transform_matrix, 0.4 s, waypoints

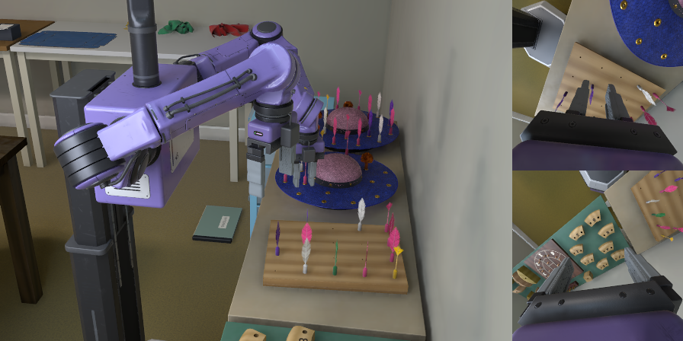R 402 -331 439, 0 0 -100, 39 92 0, 94. L 418 161 178, 0 0 -100, 93 36 0, 32. Base. Camera 546 -1324 965, -15 88 -45, 98 17 0
right matrix: -0.922 0.388 0.001 0.402 0.388 0.922 0.000 -0.331 -0.001 0.000 -1.000 0.439; gripper: 0.094
left matrix: -0.355 0.935 0.000 0.418 0.935 0.355 0.002 0.161 0.002 0.001 -1.000 0.178; gripper: 0.032
base: 0.000 0.000 0.000

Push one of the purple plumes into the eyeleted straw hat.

right matrix: -0.922 0.388 0.001 0.402 0.388 0.922 0.000 -0.332 0.000 0.001 -1.000 0.439
left matrix: -0.019 1.000 0.003 0.436 1.000 0.019 -0.002 0.099 -0.002 0.002 -1.000 0.163
